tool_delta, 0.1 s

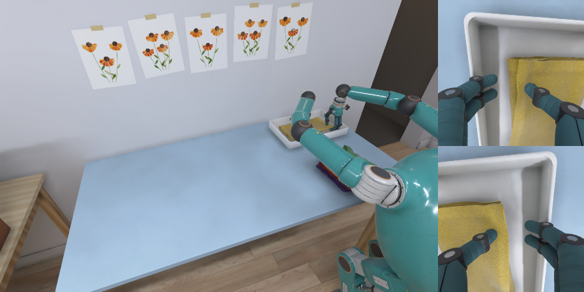R 627 786 1187, -3 100 8, 29 9 -95, 39, tips 0 -29 146, 12 27 146, -12 27 147. L 422 784 1123, -2 100 9, -29 -10 95, 38, tips 0 28 145, 12 -27 147, -12 -27 146. Base. Camera 843, -4 60 80, 100 6 0

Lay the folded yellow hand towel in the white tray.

R500504479500500500499t500500500i500500500m500500500 L500495479500500500499t500501500i500500500m500500500 B500500500
